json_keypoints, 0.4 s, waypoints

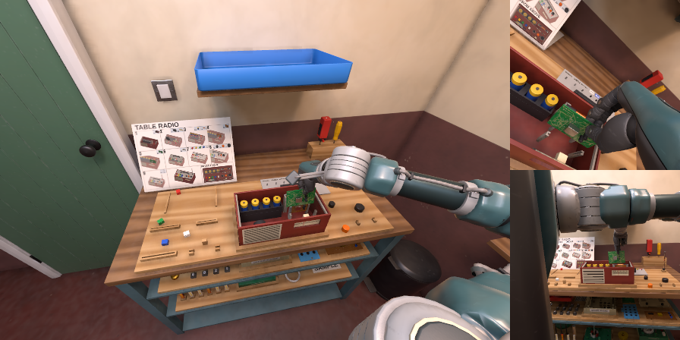R 398 -387 210, 8 -8 -99, 93 -35 10, 0, tips 15 41 123, 23 51 125, 7 50 125, -10 43 56, -22 42 51. Base. Head -31 40. Camera 124 -49 631, 66 -39 -64, -51 -86 0
{"arm": {"points": [388.1, -377.5, 329.3, 388.4, -383.3, 209.0, 407.1, -390.3, 211.1], "thumb": [15.4, 40.7, 123.1], "index": [23.1, 51.3, 124.9], "middle": [6.6, 50.4, 124.9], "ring": [-9.9, 42.9, 55.8], "little": [-21.7, 41.6, 51.1]}, "base": [0.0, 0.0, 0.000], "head": [-0.532, 0.694]}

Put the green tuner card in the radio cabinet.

{"arm": {"points": [378.3, -395.8, 293.8, 378.6, -401.7, 173.5, 397.2, -408.7, 175.6], "thumb": [22.0, 80.8, 97.0], "index": [18.1, 29.8, 113.5], "middle": [3.2, 28.1, 109.9], "ring": [-10.0, 43.2, 55.6], "little": [-21.0, 40.8, 52.0]}, "base": [0.0, -0.4, 0.000]}
